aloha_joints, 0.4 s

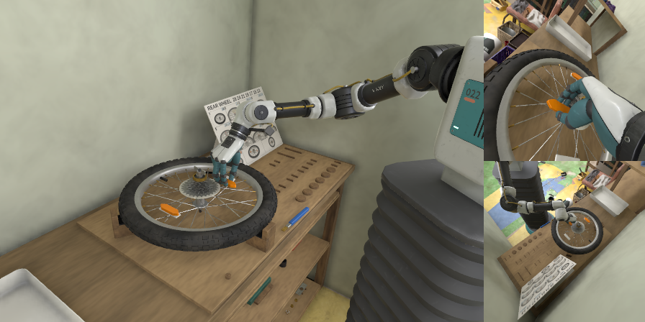R joints -3 60 96 78 -57 -32, 424 -457 937, 1 1 -100, 85 53 2, 16, tips 16 30 124, 25 61 126, 6 62 125, -10 43 55, -22 42 51. Torso joints 444. Base. Camera 647 454 1477, -25 -86 -45, -96 26 4
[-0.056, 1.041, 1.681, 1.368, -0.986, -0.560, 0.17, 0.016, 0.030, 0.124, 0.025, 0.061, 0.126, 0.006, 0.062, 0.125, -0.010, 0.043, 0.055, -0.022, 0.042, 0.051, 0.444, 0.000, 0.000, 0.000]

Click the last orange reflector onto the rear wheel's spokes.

[0.025, 1.119, 1.426, 1.615, -1.080, -0.905, 0.01, 0.019, 0.056, 0.114, 0.022, 0.046, 0.121, 0.006, 0.050, 0.120, -0.011, 0.044, 0.055, -0.022, 0.042, 0.051, 0.444, 0.000, 0.000, 0.000]
